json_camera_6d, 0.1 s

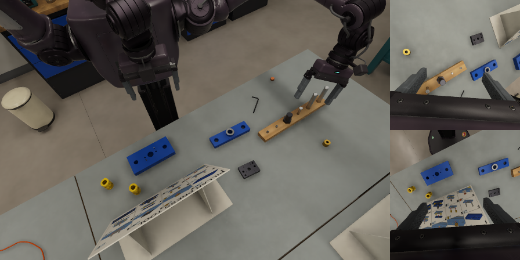R -109 -109 597, 8 52 85, 97 -23 5, 110. L 404 -109 747, -24 76 61, -97 -15 -20, 110. Base. Camera 856, -9 -52 -85
{"right": {"position": [-0.109, -0.109, 0.597], "rotation": [-0.223, -0.820, 0.528, 0.971, -0.234, 0.047], "gripper": 0.110}, "left": {"position": [0.404, -0.109, 0.747], "rotation": [0.058, 0.639, -0.767, -0.970, -0.146, -0.195], "gripper": 0.110}, "base": [0.000, 0.000, 0.000]}

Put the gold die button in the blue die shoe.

{"right": {"position": [-0.109, -0.109, 0.596], "rotation": [-0.223, -0.820, 0.527, 0.971, -0.233, 0.048], "gripper": 0.110}, "left": {"position": [0.407, -0.068, 0.779], "rotation": [-0.064, 0.620, -0.782, -0.957, -0.260, -0.127], "gripper": 0.110}, "base": [0.000, 0.000, 0.000]}
